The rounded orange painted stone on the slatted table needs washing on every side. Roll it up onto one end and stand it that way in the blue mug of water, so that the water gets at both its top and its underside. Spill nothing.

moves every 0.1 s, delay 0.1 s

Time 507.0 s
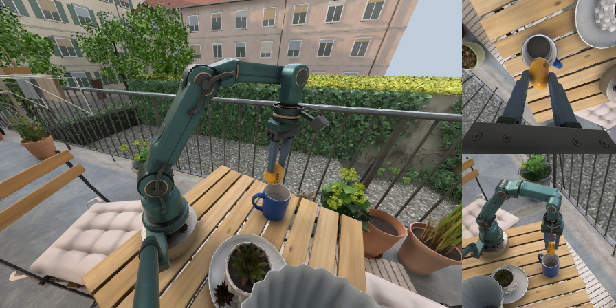C531 R530570341498600498414497450030

R503502494499498498500
R506506488498496496500
R507516485498495495500
R506526488498495496500
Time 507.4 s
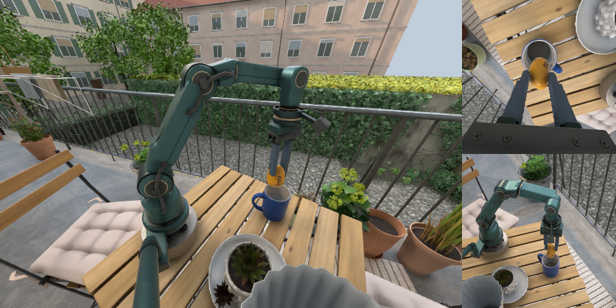C531 R532573338501600497415499447030

R504533492
R503534495
R502531497
R501527498
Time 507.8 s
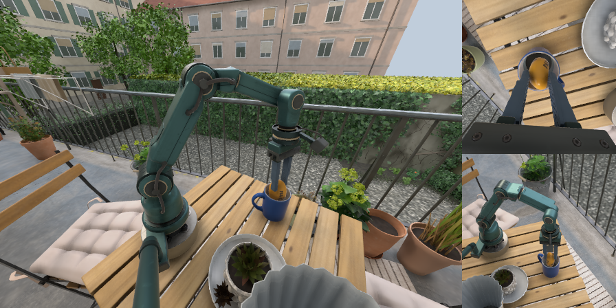C531 R533585335504600496417500444030

R501522498
R501518498
R502515498
R502512498
